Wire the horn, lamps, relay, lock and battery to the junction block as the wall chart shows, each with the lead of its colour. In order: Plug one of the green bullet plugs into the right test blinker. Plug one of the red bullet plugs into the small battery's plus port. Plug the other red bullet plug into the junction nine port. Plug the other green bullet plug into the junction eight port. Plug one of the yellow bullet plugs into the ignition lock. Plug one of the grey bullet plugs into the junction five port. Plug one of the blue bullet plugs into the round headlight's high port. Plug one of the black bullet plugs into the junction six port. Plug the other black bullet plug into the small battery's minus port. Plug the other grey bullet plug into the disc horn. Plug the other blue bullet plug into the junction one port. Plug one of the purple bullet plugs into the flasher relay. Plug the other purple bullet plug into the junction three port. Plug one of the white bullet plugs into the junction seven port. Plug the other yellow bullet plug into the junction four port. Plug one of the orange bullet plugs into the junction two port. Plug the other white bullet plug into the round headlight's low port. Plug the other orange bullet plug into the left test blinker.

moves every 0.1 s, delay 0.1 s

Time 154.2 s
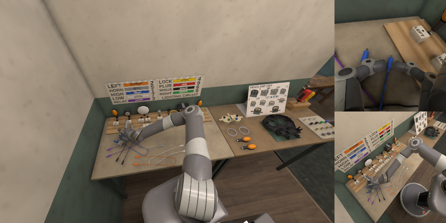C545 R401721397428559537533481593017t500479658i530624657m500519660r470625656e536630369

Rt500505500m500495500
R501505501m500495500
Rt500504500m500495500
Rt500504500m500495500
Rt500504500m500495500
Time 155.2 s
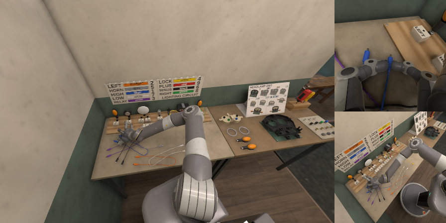C545 R401721397428559538533481593005t500484658i530621660m500512661r470625656e535630370

R501502501t500516490i500492506r500493506
R500498501t500517490i500492505
R500491500i500492505r500489509
R499485499i500492505r500488509
R500482500i500492505r500492506
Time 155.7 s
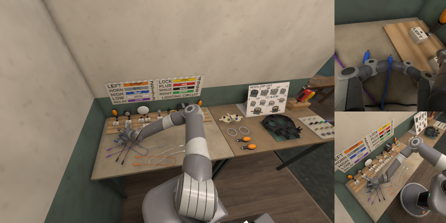C545 R401718397429559538533481592004t500485658i530609668m500512662r470614666e536628369

R500481500t500513492i500492505m500478485r500496503
R500485500t500510494i500492504m500483489r500498501
R500490500t500508495i500491504m500486491r500499500
R500495500i500492504
Ri500495502r500498501
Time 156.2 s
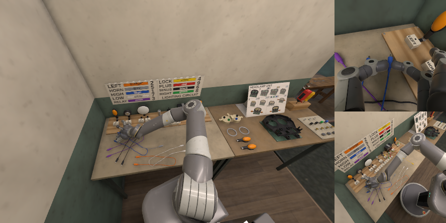C545 R402711397428559537533481593004t500484658i530597675m500512662r470605672e536620370

Ri500498501r500495502
hold
R500499500501499499500
R502495502504497496500i500501500r500495502
R505490506509494493500r500494503
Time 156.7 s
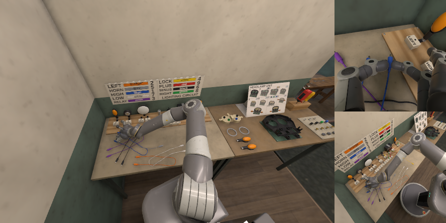C545 R402710397428559537531480593004t500484658i530593677m500512662r470600674e536619369

R511487512516488487500t500509495m500485491e487457496
R516486517521484482500t500508495m500486491e478442491
R519488520523481479500t500510494m500483489r500499500e471437486
R519489521524479477500t500511493m500481488e467442483
R520491522524478476500t500513492m500479486
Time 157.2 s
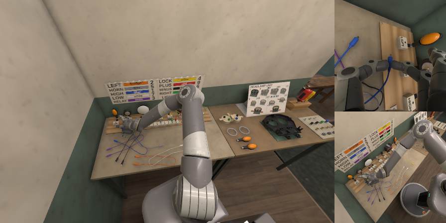C545 R410703406436566541494443582004t500484658i530594677m500512662r470594677e527593366

R521493523523478475500t500514491m500477484
R521494522522477475500t500516490m500474482
R520495522521476475500m500473481
R520496522520476474500
R520497522519476474500
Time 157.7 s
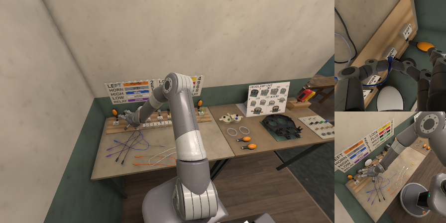C545 R422700418450574545434433535004t500485659i530594677m500512662r470594676e509572356

R520497522518476474500t500517489
R521497521517476473500
R520496522516475473500
R519498521515475473500
R518502519513477476500
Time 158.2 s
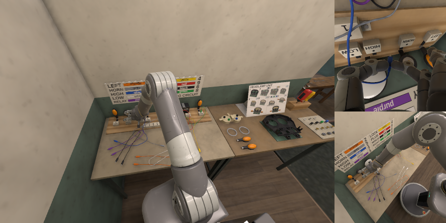C545 R433698431465579550406474476004t500485659i530594677m500512662r470594676e493565347

R515505516510480479500
R510509510506487485500
R504510505504493491500
R502508501502497496500
Rt500514491i500499500m500476484r500499501
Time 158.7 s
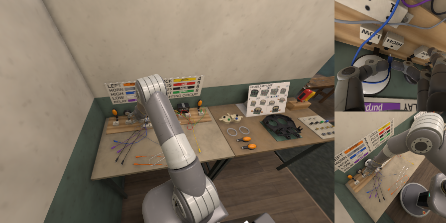C545 R439702437474581552414506449004t500485659i530594677m500512662r470594676e484568345

Rt500511493i500496501m500481488r500496502
Rt500509495i500497501m500485491r500497501
Ri500499500r500499500
Ri500502499r500502499
hold
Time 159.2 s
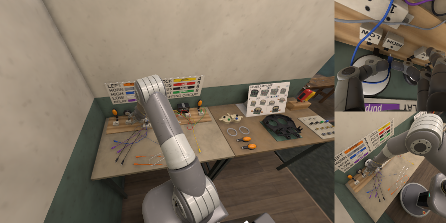C545 R439702437474581553414506449004t500485659i530591677m500512662r470592677e483569345

R500504500
R500510499499500502500
R499513499
R501510500
R499507500i500501500r500501500
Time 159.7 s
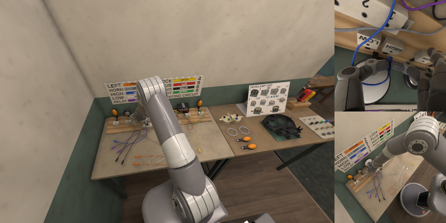C545 R439706436473581552414504449004t500485659i530593677m500512662r470593677e483571346

R500506500
R500504500i500501500
R500502499
R500503499
Rt500510494m500484490
